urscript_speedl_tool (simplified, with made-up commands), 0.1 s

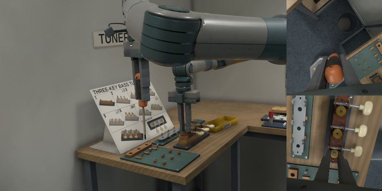R 156 399 1283, 1 100 0, 81 -1 -59, 18. L -13 176 913, 1 100 0, -44 0 90, 33. Base. Camera 475, -1 19 98, 100 6 0

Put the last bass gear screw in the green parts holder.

right: speedl(in_tool([0.000, 0.000, 0.000, 0.00, 0.00, 0.00]), a=5)
right: rq_move(255)
left: speedl(in_tool([0.000, 0.000, 0.000, 0.00, 0.00, 0.00]), a=5)
left: rq_move(209)
set_base([0.000, 0.000, 0.00])
